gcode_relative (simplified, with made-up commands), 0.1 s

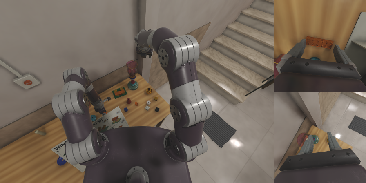R 616 -78 423, 52 -17 -84, -29 -96 1, 48. L 366 278 32, 0 0 -100, -87 -49 0, 94. Base. Camera 12 -1 911, 53 -2 -85, -3 -100 0

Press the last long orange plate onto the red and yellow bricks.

T2 G91 G1 X-0.1 Y0.1 Z-4.5
